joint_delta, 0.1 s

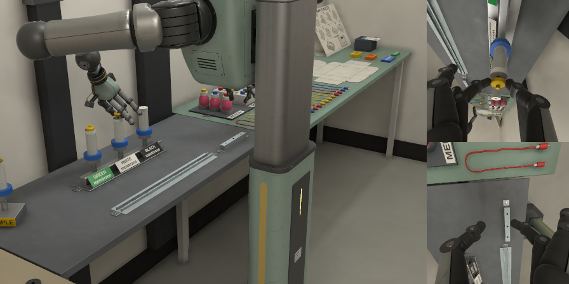R joints 90 94 -111 120 -72 -10 -66, 312 -476 154, -2 0 -100, -100 0 2, 45, tips 0 -32 145, 23 102 129, 0 31 147, -23 102 129. L joints 83 33 -96 103 -57 3 -23, 498 9 202, -2 -45 -89, 100 -1 -2, 23, tips 0 22 145, 23 -78 145, 0 -19 146, -23 -78 145. Torso joints 795. Base. Camera -738 1305 806, 51 -77 -38, -84 -55 -1

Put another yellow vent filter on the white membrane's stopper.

R500500500500500500500499t500501500i500500500m500500500r500500500 L497499498498503498497485t500492498i500499500m500512496r500500500 B500500500
